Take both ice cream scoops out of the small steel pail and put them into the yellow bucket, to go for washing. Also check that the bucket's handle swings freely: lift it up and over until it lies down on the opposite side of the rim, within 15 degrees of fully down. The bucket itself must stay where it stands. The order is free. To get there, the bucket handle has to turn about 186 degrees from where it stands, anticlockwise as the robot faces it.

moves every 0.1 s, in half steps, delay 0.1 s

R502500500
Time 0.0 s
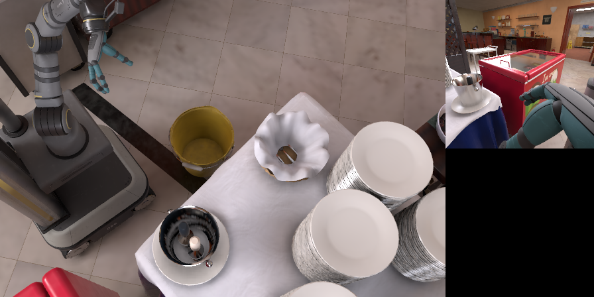C567 R438738400558572461447497416081t513490603i518589604m503590605e374767451

R502496500
R502484500e500484500
R500466498e500466500
R502448498e502450498
R502438498e505444495
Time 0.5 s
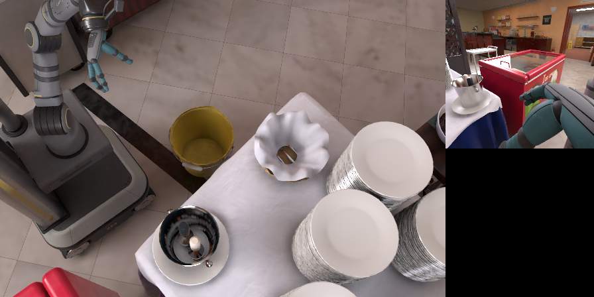C567 R438735400558572461447497416081t513490603i518589604m503590605e374764450

R502440500e505444495
R502446500e500448498
R502450500e500450500
R502450498e500450500
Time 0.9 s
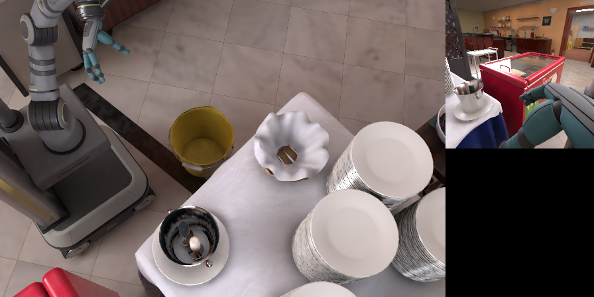C567 R438725400558572461447497416081t513490603i518589604m503590605e375755450

R500448498e500450500
R500454498e498452502
R502464500e493458509
hold
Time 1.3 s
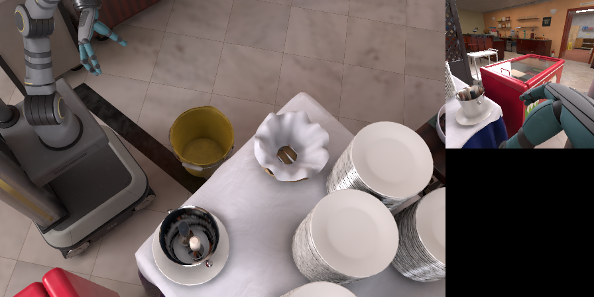C567 R438716400558572461447497415081t513490603i518589604m503590605e375746450

hold
hold
hold
hold
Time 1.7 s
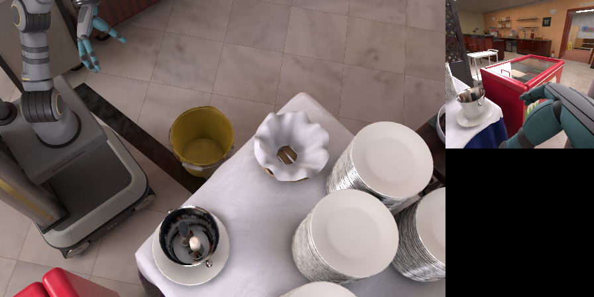C567 R438714400558572461447497415081t513490603i518589604m503590605e374743451

hold
R500498498
R497494496500498498500
R489484489503494494500
R481474479506490489500
R474466468508486485500
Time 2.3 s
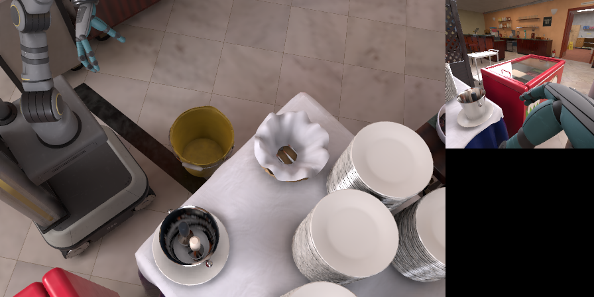C567 R437713399559571462448498415081t513490603i518589604m503590605e373742450

R468460455509484481500e458478470
R464458439511482477500e449474461
R462458422513480476500e446472451
R464464403516478474500e445470440
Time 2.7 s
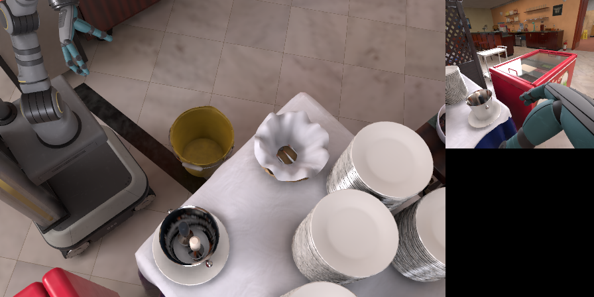C567 R432706392570566471456507410081t513490603i518589604m503590605e366739445

R471476385518476474500e449470431
R481490368521478475500e456472422
R495510356523480477500e465472413
R512530346523482479500e476474406
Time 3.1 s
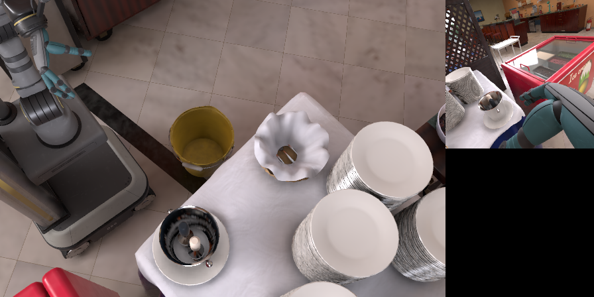C567 R427701374582556489472523407081t513490603i518589604m503590605e357733434

R531554343522486483500e488478404
R551578345520488488500e505480404
R565598355517492494500e520484410
R576612369512494502500e533486418
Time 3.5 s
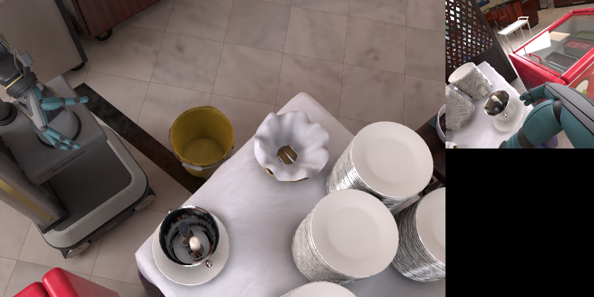C567 R431708347588547505485539409081t513490603i518589604m503590605e355729416

R582622386507496505500e546488427
R583624402503498510500e556492441
R579620420496500514500e562496456
R571610437488502517500e566498472
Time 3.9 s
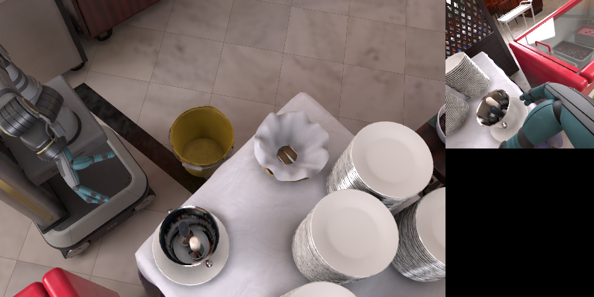C567 R446732324586549512487545412081t513490603i518589604m503590605e365726401

R563594452482502516500e564500488
R553574463478502515500e561500500
R544552471474502515500e555502509
R535532478470502514500e550502519
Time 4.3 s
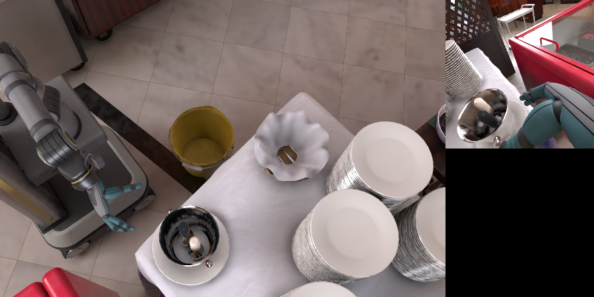C567 R455747316581557508483536408081t513490603i518589604m503590605e374726400

R528514488468502512500e543502526
R523498493469500508500e534502531
R518486498471500506500e528504530
R514482500475500505500e522504529
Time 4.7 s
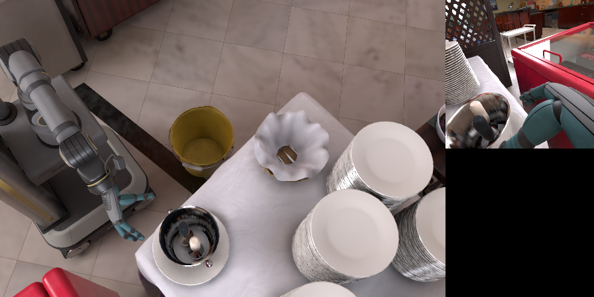C567 R461751313577564496481517403081t513490603i518589604m503590605e382727403

R510480503477500503500
R508480503482500502500
R506484503488500500500
hold
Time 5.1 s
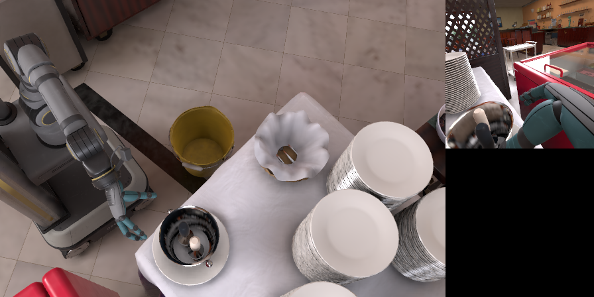C567 R462748312575564487481503402081t513490603i518589604m503590605e385727408

R502496502
hold
hold
hold
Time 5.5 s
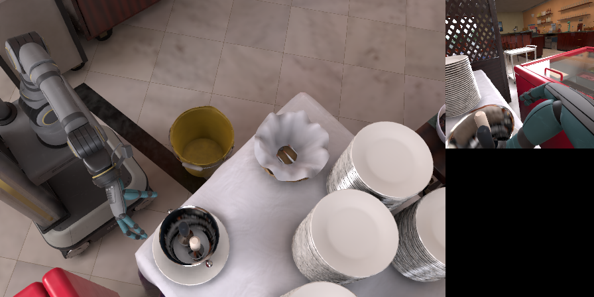C567 R463747313575564486481500402081t513490603i518589604m503590605e385727409

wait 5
R510506499t500505501i500495501m500495500
R516514498t500510501i500490501m500489500
R521520497t500511501i500488501m500488500
R522520499t500512500i500488500m500488500
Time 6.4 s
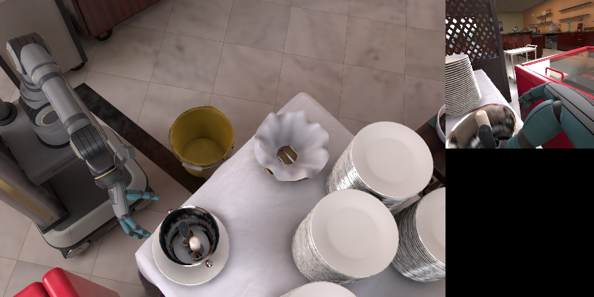C567 R464748312575564486481500402073t513497605i518581606m503582605e386727408

R523520497498500500500t500506500i500497500m500496500
R523520497t500506500i500497500m500498500
R521520497t500502500m500498500
R521520497t500504500i500496500m500495500
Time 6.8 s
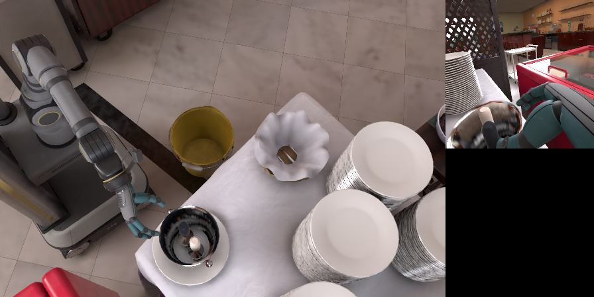C567 R468752312575564485481500402056t513506605i518574606m503575605e390728408

R521520497i500496500m500495500
R521522497t500506500m500499500
R523520497t500513499i500493500m500497500
R523520497t500502500i500499500m500499500
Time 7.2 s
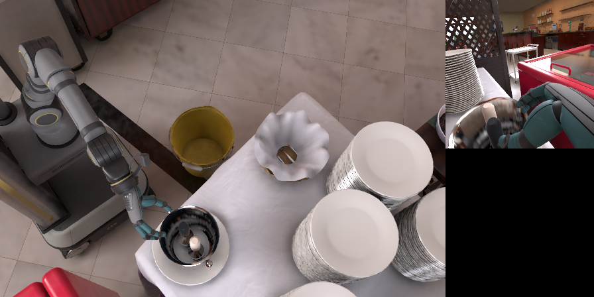C567 R472756311575564485481500402048t513510605i518570606m504571605e392729407

R523520497t500497500
R523520497
R527524495t500496500
R533528494
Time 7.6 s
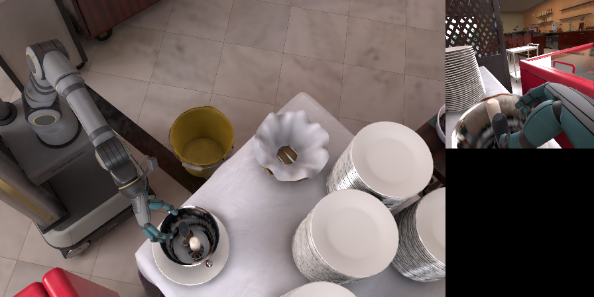C567 R475759310575564485481500402046t513511605i518569606m504570605e396731407

R535530495500502500500
R533528494
R523518497
hold
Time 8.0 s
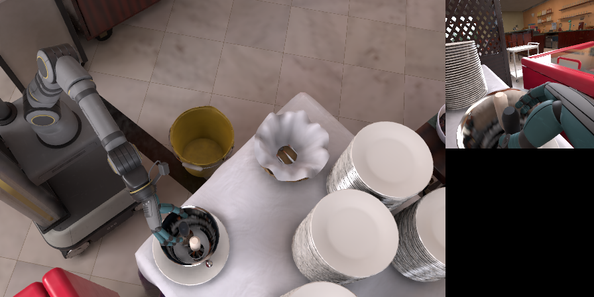C567 R481765309575564485480500402047t513509604i518569606m504570605e402734406

hold
Rt500503500i500497500m500497500
Rt500505500i500495500m500495500
Rt500505500m500495500
Rt500505500i500495500m500495500
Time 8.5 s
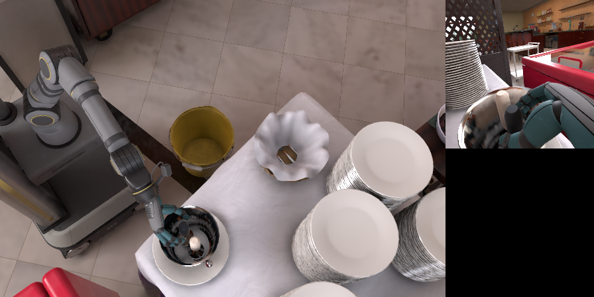C567 R482765309575564485480500402043t513511604i518567606m504567605e403734405

Rt500504500i500494500m500495500
Rt500504500i500494500m500495500
Rt500504500i500494500m500495500
Rt500504500i500494500m500495500
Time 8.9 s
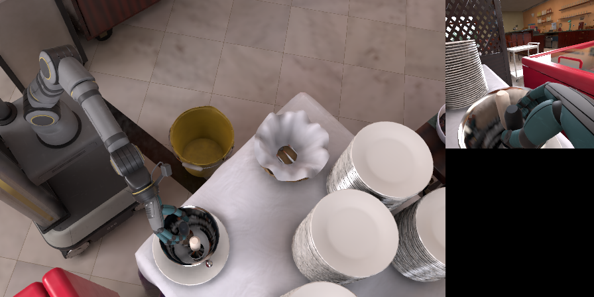C567 R482765309575564485480500402031t513517605i518560606m504561605e403734405

Rt500504500i500494500m500495500
Rt500504500i500494500m500495500
Rt499500500i500498500m500495500
Rt500502499i500497499m500499499
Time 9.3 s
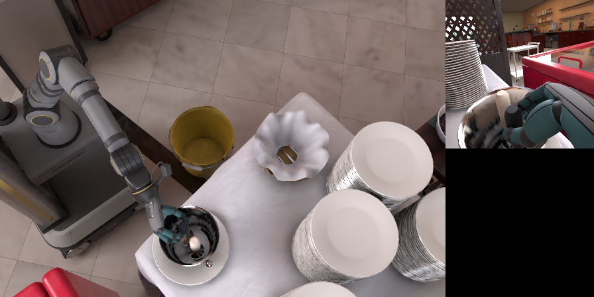C567 R482765309575564485480500402023t513519605i518554606m504555606e403734405

Rt500510498i500493498m500498499
Rt501518495i499489496m500497498
Rt502521494i499487495m500494498
Ri499487495
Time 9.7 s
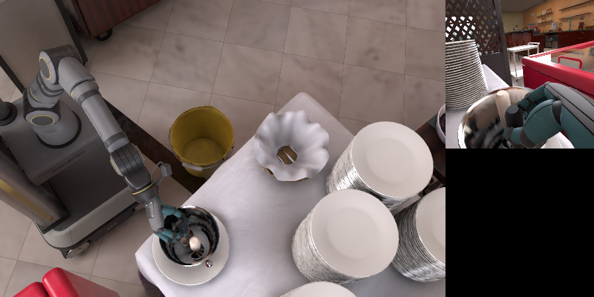C567 R482765309575564485480500402020t513521604i518552606m504554605e403734405

Ri500487495
hold
hold
R498480502
R497456504500498500500
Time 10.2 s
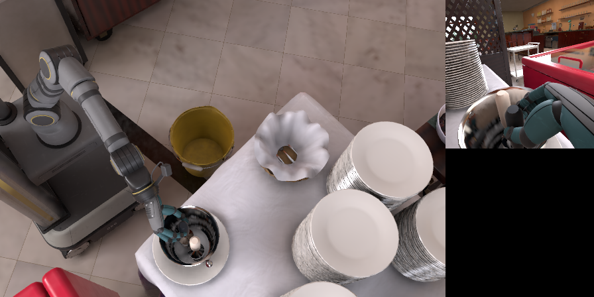C567 R482765309575564485480500402019t513521604i518552605m503554605e403734405

R495422505
R493400505
R493380505
R495370507
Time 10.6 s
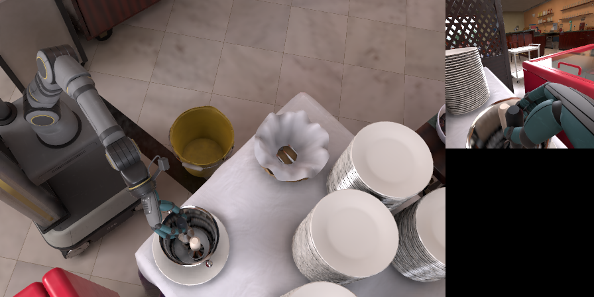C567 R481754309575564485481500402019t512521604i519552605m503554605e402733405

R495364509
R498368518502500500500
R508392545510500503500
R522424578520498505500
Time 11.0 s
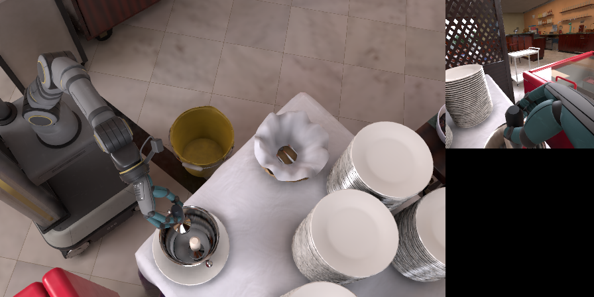C567 R480731311575564485481500402019t512521604i519552605m503554605e403734400

R534468607526498505500
R537504620529498506500
R536536622529498508500
R531554617529498510500
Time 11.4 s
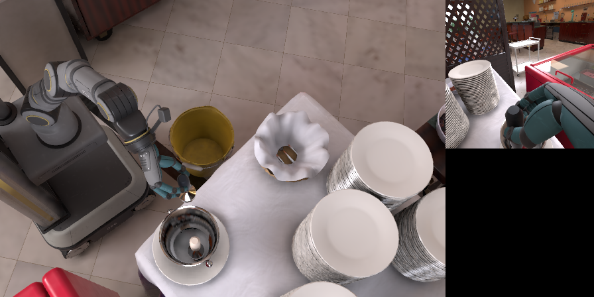C567 R485723327573568494481513403019t512521604i519552605m503554605e406737397

R528570611527498510500t504520494m500493497
R522578606527498510500
R519586601525498511500
R515590599522498513500
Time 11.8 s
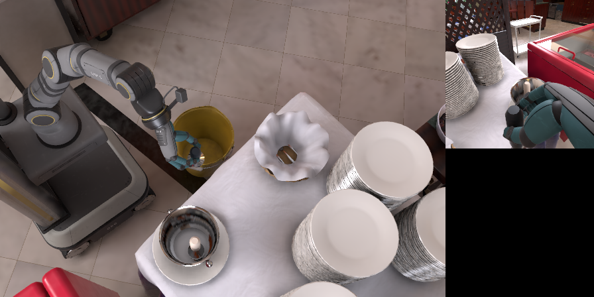C567 R490734347570571507481528406019t513521604i519552605m503554605e404735408

R516592597521498513500
R514594595521498513500
R512596592521498513500
R510596592519498513500
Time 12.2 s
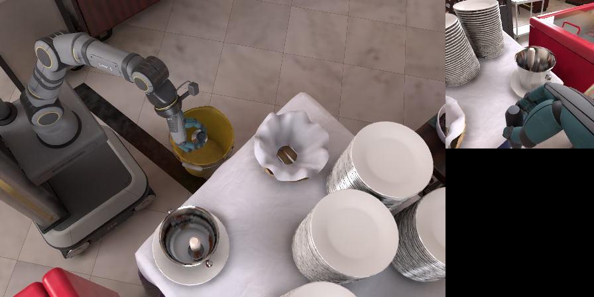C567 R492750365565574517479539410019t513521604i519552605m503554605e400733415

R508596592519498513500e494504533
R508598592519498513500
R506600590516500514500
R506600590516500514500
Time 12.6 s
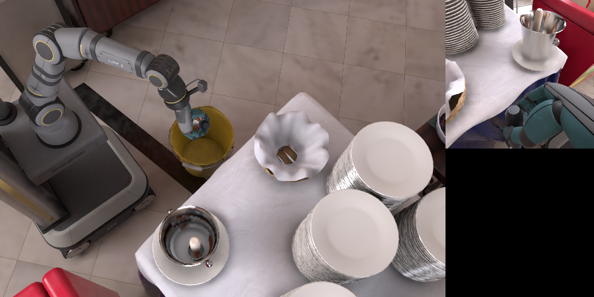C567 R494768381559576526477547415019t513521604i519552605m503554605e398733421

R505600587516498514500
R505600587516498514500
R503600587514498514500
R501602587512500514500
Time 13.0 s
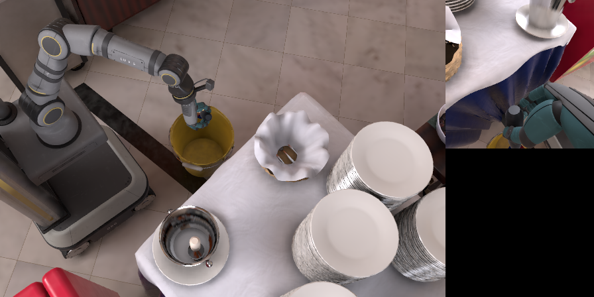C567 R495788399551578535473554420019t513521604i519552605m503554605e401736427

R499602587512500516500
R497602586512498516500
R495600586512498516500
R495600586512498514500
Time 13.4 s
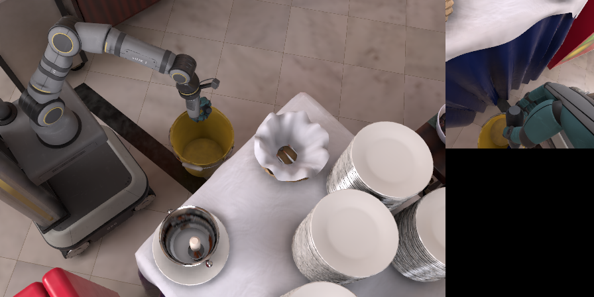C567 R494806415544580541468556424019t513521604i519552605m503554605e405741433

R495602586512500514500
R493602584512500516500
R493598582512500516500
R494592578510498513500
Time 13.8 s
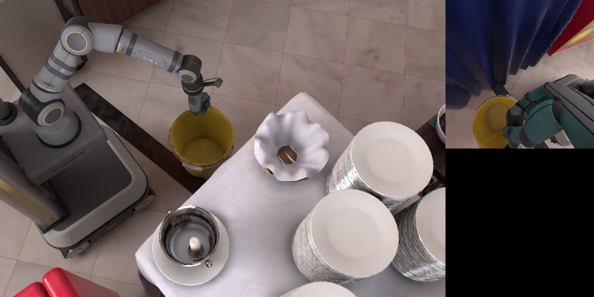C567 R493822428538581546464558427019t514521604i519552605m503554605e408746437

R494576564509498511500
R494556546507498507500
R497530526
hold
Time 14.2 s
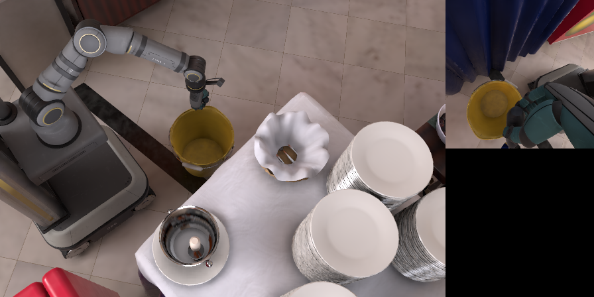C567 R492837440531581550460559430019t514521604i519551605m503554605e413754440

Rt501520494i498488496m501494498
hold
hold
hold
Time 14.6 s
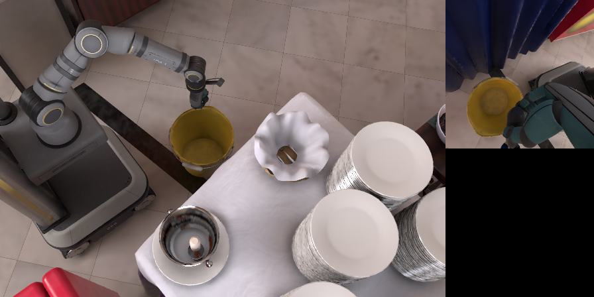C567 R492838442531580551460560431019t513521604i518552605m504554605e413754441

hold
R500498498
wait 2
R498500498
R500508500e499512504
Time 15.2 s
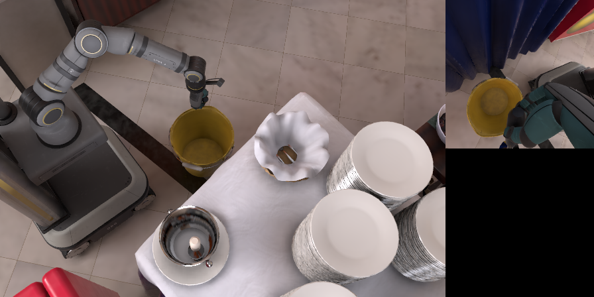C567 R492838442531580551460560431019t512521604i517552605m504554605e413754441

R500520500e499524504
R500532500500500502500e500538502
R500542500e500544500
R500552500e502550500
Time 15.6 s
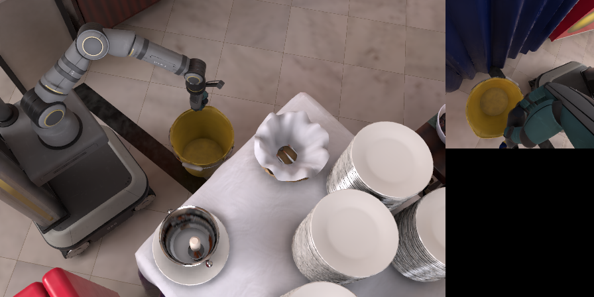C567 R492842442531580551460559430019t512521604i517552605m504554605e413758441

R500560500e504552501
R500558500e502550500
R500550500e500548500
R500546500e498548500
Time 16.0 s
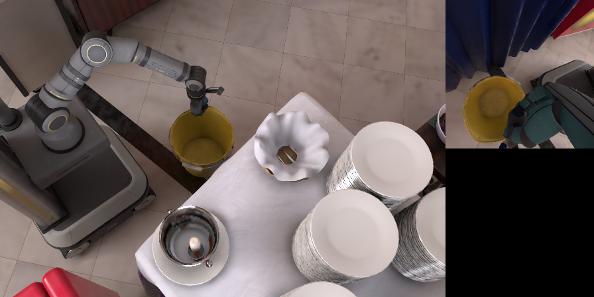C567 R492853442530580551460559430019t512521604i517552605m504554605e414767441

R500546498e498548500
R500546498e498548500
R500548500e500548500
R500548500e500548500
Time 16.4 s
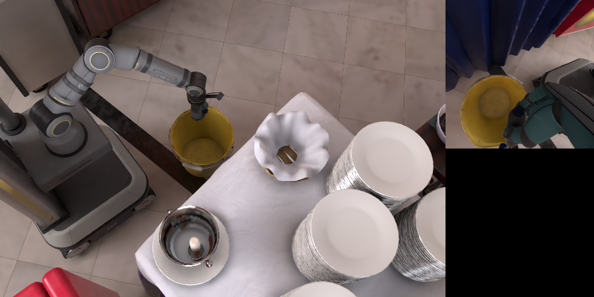C567 R492862442530580551460559430019t512521604i517552605m504554605e414777441

R500546500e500546500
R500544500e500546500
R500544500t504520494e498546500
R500548500e498548500
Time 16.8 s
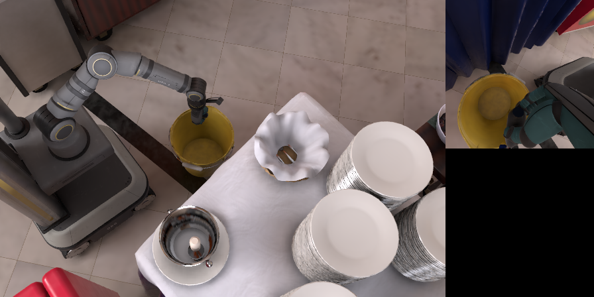C567 R492869442530580551460559430019t512521604i517552605m504554605e414784441

R500546500e498548498
R500550500e500550498
R500550500e500550500
R500548498e500548500
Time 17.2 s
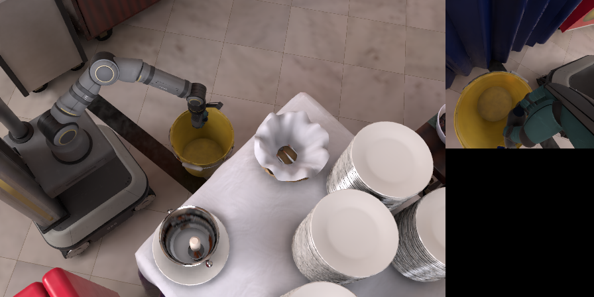C567 R492878442530580551460559430019t514522604i517552605m504554605e414792441

R500546498e500546500
R500544500e498544500
R500544500t501519494e498546500
R500544500e498548500
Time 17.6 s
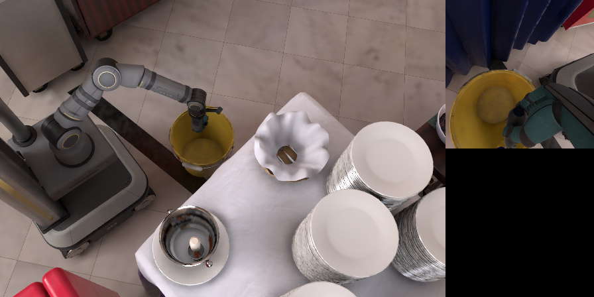C567 R492887442530580551460559430019t514522604i517552605m504554605e414801441

R500542500e498548498
R500534500e496542497
R500522500e496528497
R500510500
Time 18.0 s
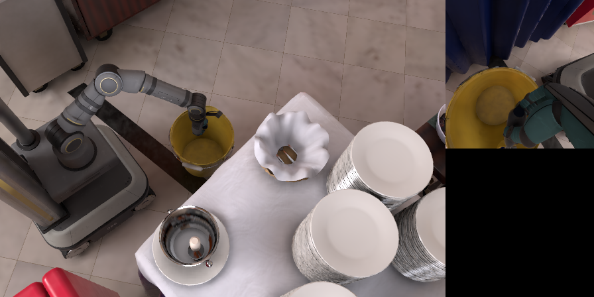C567 R492894442530580551459559430019t513522604i517552605m504554605e414809441

hold
hold
R500520498
R500544498
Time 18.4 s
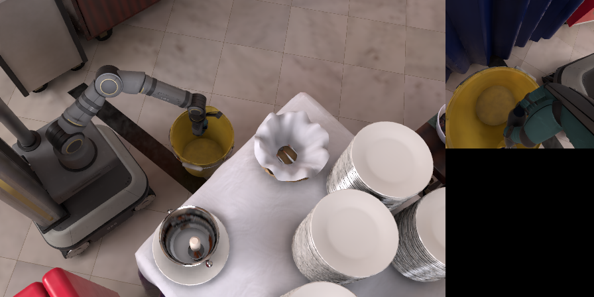C567 R492894442530580551460559430019t513522604i517552605m504554605e413811441

R500576498
R500600498
R500616498
R501622496
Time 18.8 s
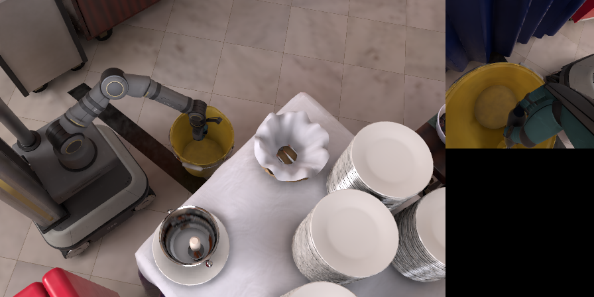C567 R492908441530581551459559430019t513522604i517552605m504554605e417816442

R499624496
R498626498502502498500
R498626498
R501626496
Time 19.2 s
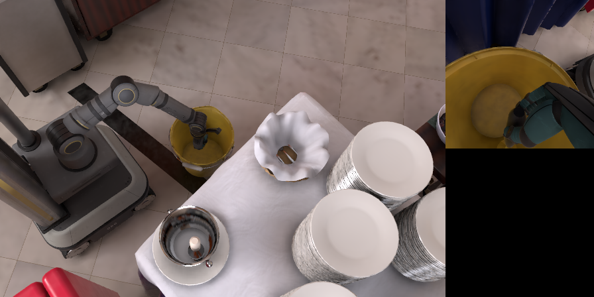C567 R492930441530580551459560431019t513522604i517552605m504554605e423828442

R501624496
R501622496
R498612498
R500596498
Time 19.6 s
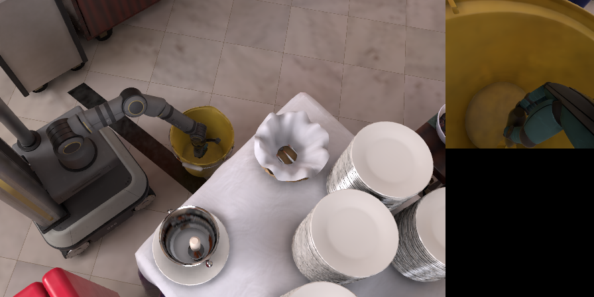C567 R492953441531580551459560431019t513522604i517552605m504554605e428844440

R500574500
R500554500
R500542500
R500534500t501515496i500491497m500495498
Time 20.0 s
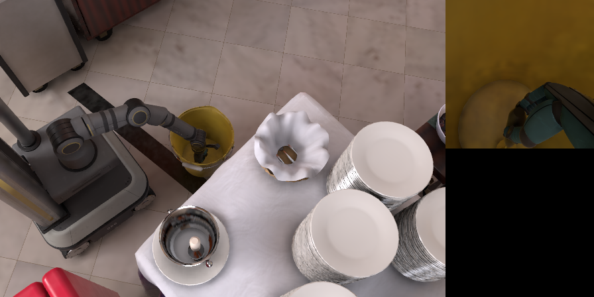C567 R492966440531580551459560431019t513522604i517552605m504554605e429859436

R500524500t500505499i500497499m500498499
Rt500499500i500501500m500501500
Rt499499500m500502500
Rt499498500i500501500m500502500
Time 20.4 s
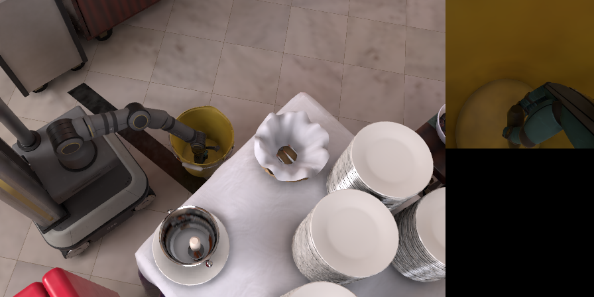C567 R492969440531580551459560431022t514520604i517554606m504555605e429862435

Rt499498500i500502500m500503500
Rt500495500i500507500m500505500
Rt500490500i500513499m500510500
Ri500513499m500511500
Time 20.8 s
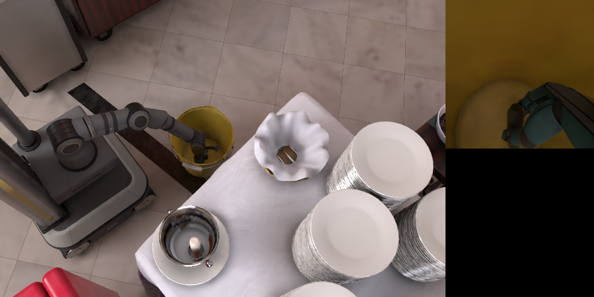C567 R492970440531580551459560431030t513517605i517559606m504559605e429862435

Ri500508500
Ri500503500
hold
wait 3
R500494500
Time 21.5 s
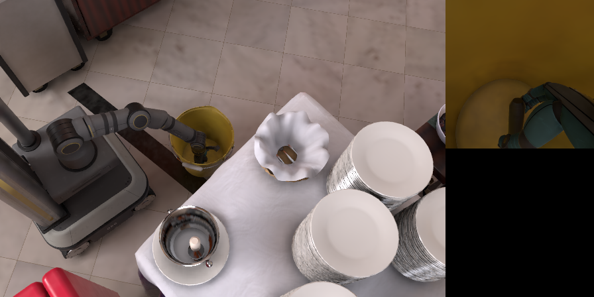C567 R492970440531580551459560431048t513509604i518569605m503569605e429862435

R500486500e497490504
R500476500e498480502
R500464500e498468500
R500456500e500458500
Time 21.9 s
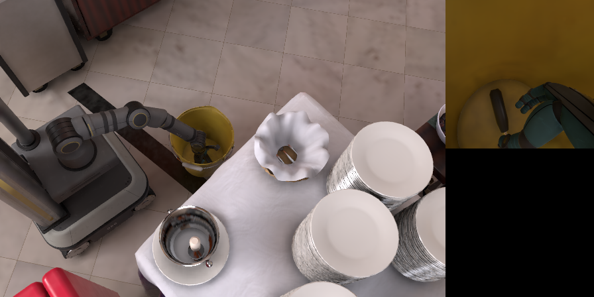C567 R492967441531580552459560431048t513509604i518569605m503569605e428860436

R500444500e500446502
R500436500e501436504
R500432500e501434504
R500440500e500440502
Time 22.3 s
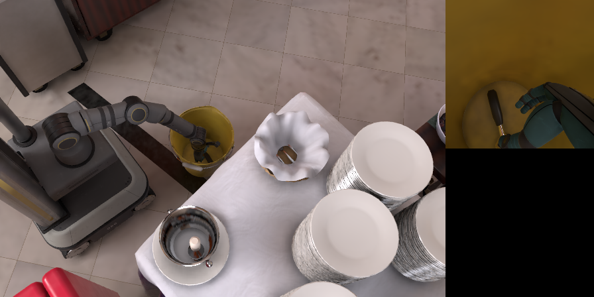C567 R492957440531580552459560431048t513509604i518569605m503569605e428851436

R500446500e500448500
R500446500e500446500
R500446500e500448500
R500446500e500448500
